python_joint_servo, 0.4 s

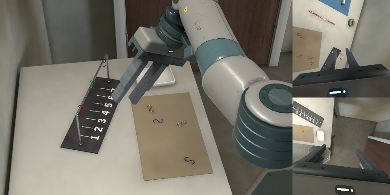R joints 100 63 -73 96 -82 115 -145, 557 -459 355, 0 0 -100, 0 -100 0, 128. L joints 93 28 -90 117 60 -91 20, 648 85 227, 54 4 -84, 78 36 52, 38. Torso joints 684. Camera 703 870 927, -9 -74 -67, -99 13 -1
right.servo_j([1.745, 1.099, -1.270, 1.675, -1.434, 2.012, -2.523])
right.gripper.move(0.128)
left.servo_j([1.628, 0.492, -1.565, 2.037, 1.054, -1.596, 0.343])
left.gripper.move(0.038)
torso.move(0.684)

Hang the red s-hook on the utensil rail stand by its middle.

right.servo_j([1.750, 1.096, -1.269, 1.670, -1.432, 2.018, -2.523])
left.servo_j([1.648, 0.428, -1.803, 2.084, 0.722, -1.440, -0.068])
left.gripper.move(0.015)
torso.move(0.681)
